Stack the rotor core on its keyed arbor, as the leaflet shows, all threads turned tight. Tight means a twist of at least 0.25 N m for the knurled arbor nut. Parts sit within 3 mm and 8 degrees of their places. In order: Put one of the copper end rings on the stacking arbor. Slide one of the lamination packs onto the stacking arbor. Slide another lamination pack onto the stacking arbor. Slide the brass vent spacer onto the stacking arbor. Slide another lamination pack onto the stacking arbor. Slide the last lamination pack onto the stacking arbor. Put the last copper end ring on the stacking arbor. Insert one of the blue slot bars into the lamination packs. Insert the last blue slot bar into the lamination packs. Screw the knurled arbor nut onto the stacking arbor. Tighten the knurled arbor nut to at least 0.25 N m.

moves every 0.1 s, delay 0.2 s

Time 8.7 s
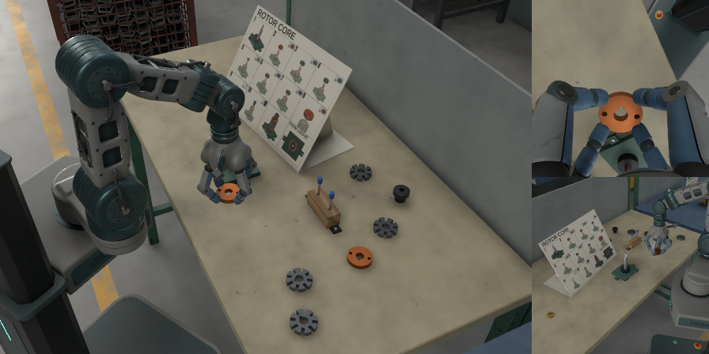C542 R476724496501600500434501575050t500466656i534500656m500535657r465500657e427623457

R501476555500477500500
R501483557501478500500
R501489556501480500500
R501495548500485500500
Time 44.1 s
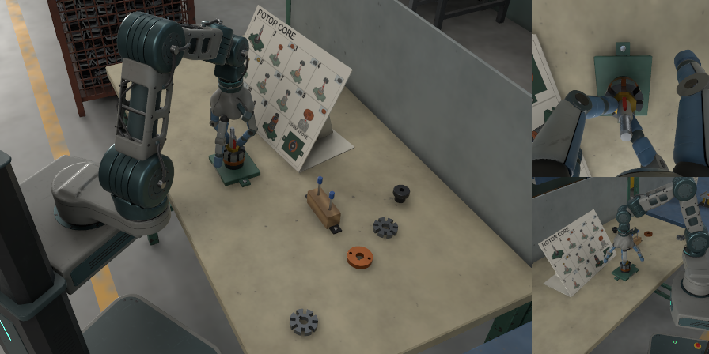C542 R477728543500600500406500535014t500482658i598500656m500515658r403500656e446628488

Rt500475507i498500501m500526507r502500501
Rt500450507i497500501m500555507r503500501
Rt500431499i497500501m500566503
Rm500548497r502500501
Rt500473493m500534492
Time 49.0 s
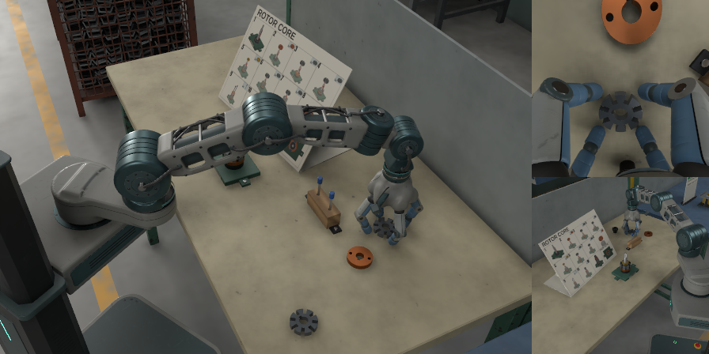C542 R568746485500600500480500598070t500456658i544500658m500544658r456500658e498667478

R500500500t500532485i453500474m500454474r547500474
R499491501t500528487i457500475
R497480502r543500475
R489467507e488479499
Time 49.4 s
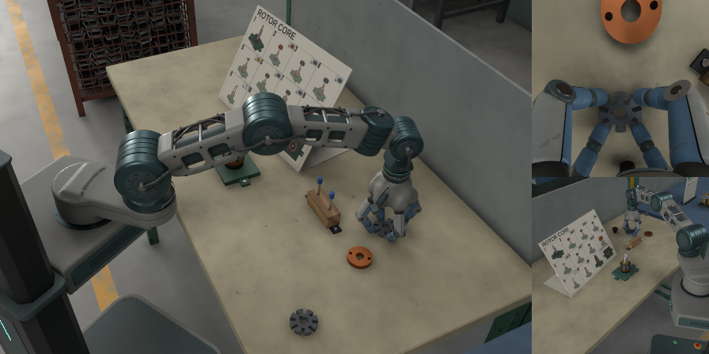C542 R568746485500600500480500598051t500465655i535500656m500535656r465500656e498667478

R479458512500501500500e480470498
R470453518500502500500
R463454523500502501500
R457459527500502501500
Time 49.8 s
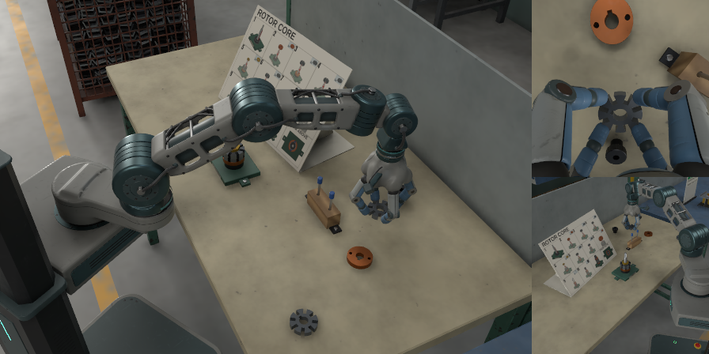C542 R564734488501600500481500598051t500465655i535500656m500535656r465500656e493658478

R454464529500503501500
R451470530500503501500
R449477532500502501500
R447484533500503501500
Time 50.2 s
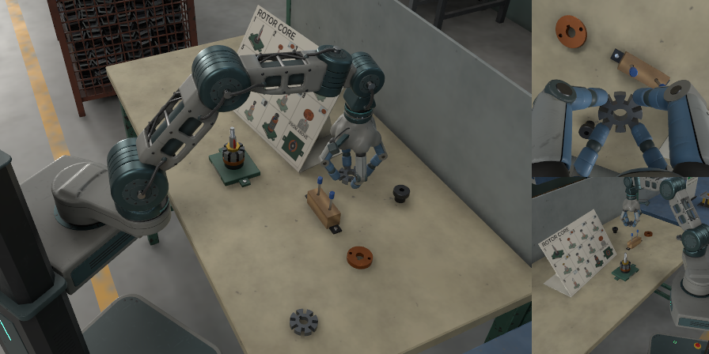C542 R547717498501600500484500599051t500465655i535500656m500535656r465500656e477641479

R445489534501503501500
R445495535501503501500
R445498534500503502500e472490499
R445500535500502502500
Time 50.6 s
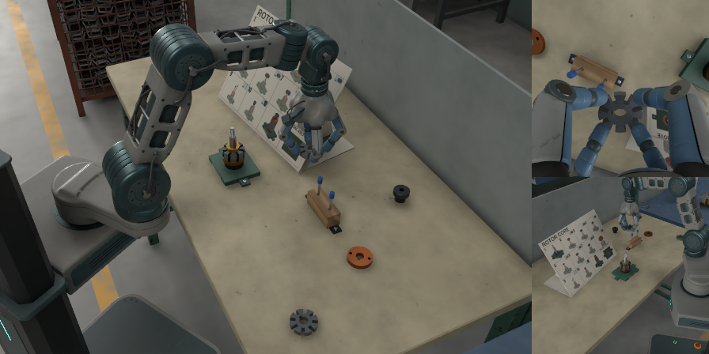C542 R521709514501600500489500599051t500465655i535500656m500535656r465500656e460630480

R445501534500502501500
R445501535500502501500
R447502533500502501500
R455502528
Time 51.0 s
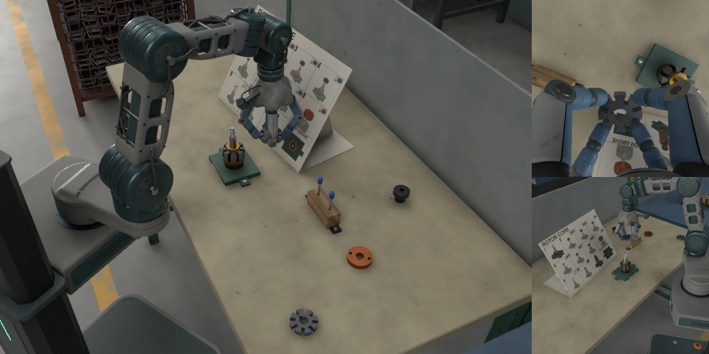C542 R501709526501600500493500600051t500465655i535500656m500535656r465500656e448626480

R463502524501501501500
R473502518
R483501511
R492500505500500501500
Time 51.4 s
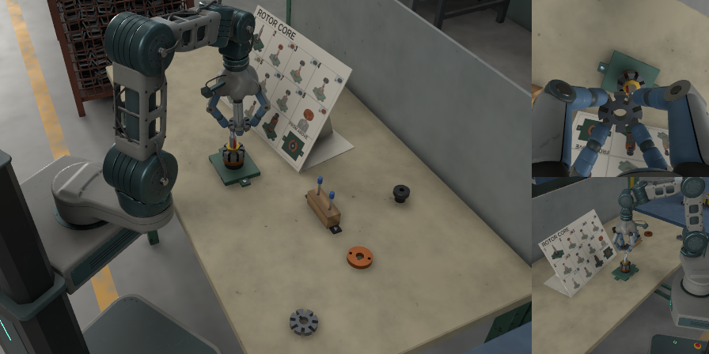C542 R480710539501600500495500600051t500465655i535500656m500535656r465500656e442624481

hold
hold
hold
R500506500
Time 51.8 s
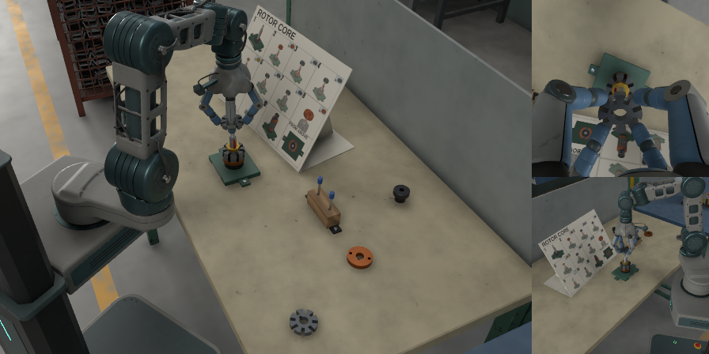C542 R477711541500600500496500600051t500465655i535500656m500535656r465500656e442624482

R499514500500501500500
R499519500
R500519500500501500500
R500516500
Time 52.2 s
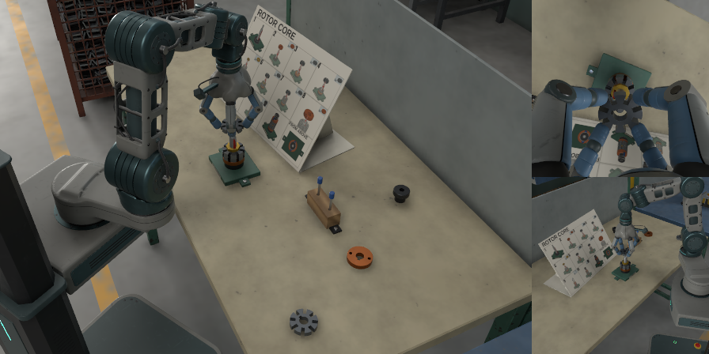C542 R476715541500600500496500600051t500465655i535500656m500535656r465500656e442624482

R500512499
R500510499
R500510500
R500511500
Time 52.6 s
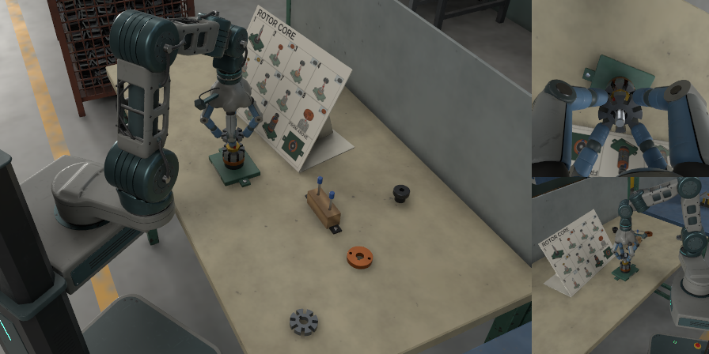C542 R477721541500600500497500600051t500465655i535500656m500535656r465500656e444625485

R500512500
R500511500
R500507500
R500503500
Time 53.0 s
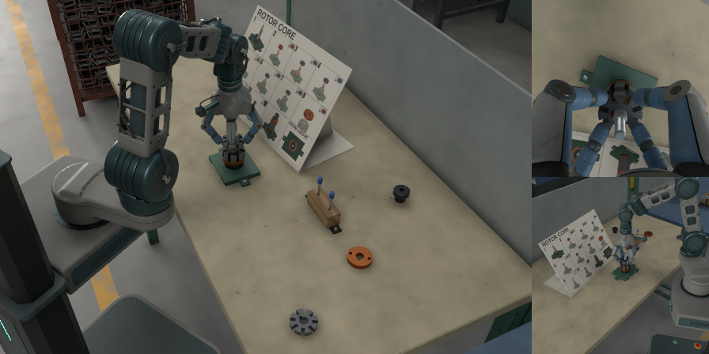C542 R477726541500600500497500600051t500465655i535500656m500535656r465500656e445626487

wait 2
R500500500t500520492i466500483m500466483r534500483
Rt500507498i488500496m500488496r512500496
Rt500499500i501500500m500501500r499500500
R500499500t500497500i503500500m500503500r497500500
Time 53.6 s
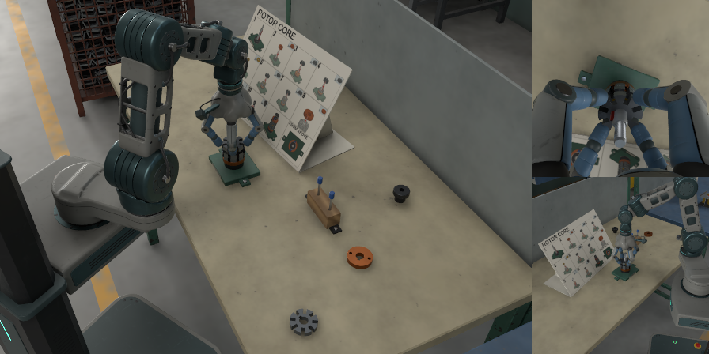C542 R477728541500600500497500600051t500465655i535500656m500535656r465500656e445626487

Rt500496500i504500500m500504500r496500500
hold
Ri503500500m500503500r497500500
Rt500497501i503500501m500504501r496500501
R500499500t500496501i504500501m500504501r496500501
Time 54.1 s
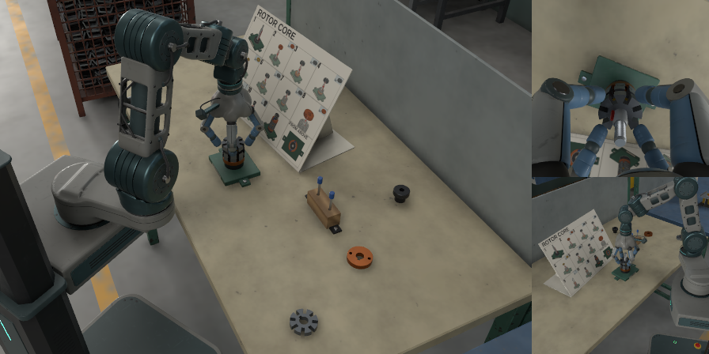C542 R477728541500600500497500600061t500460656i540500656m500540656r460500656e445626487

R500491500
R500480500500501500500t500498501i503500501m500502501
R500469499500503500500t500499501
R500463496500505500500m500501500r499500500
R505467485500508500500m500501500
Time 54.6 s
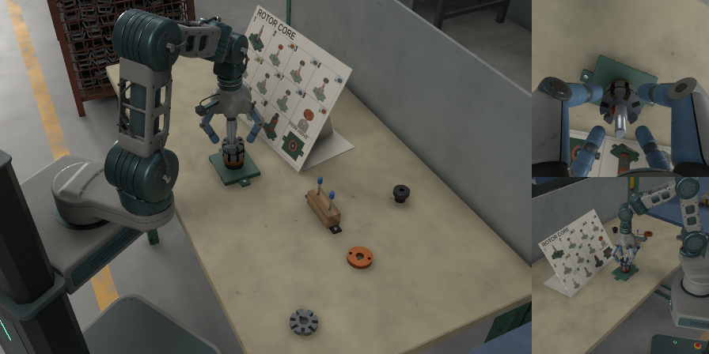C542 R477723541500600500498500600069t500456657i544500657m500544657r456500657e444625486

R510475471499510500500
R515487455499513500500
R518496444500515501500
R520503439500517501500
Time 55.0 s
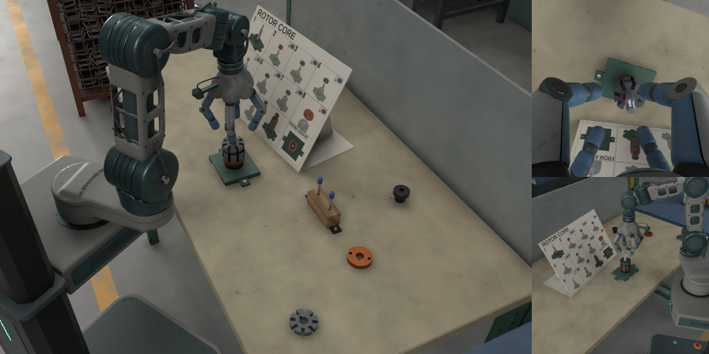C542 R479710535500600500508500600070t500456658i545500658m500545657r456500657e440623477

R520507438500519500500
R520510439499520500500e492501478
R520511438499521500500
R520511437499521500500
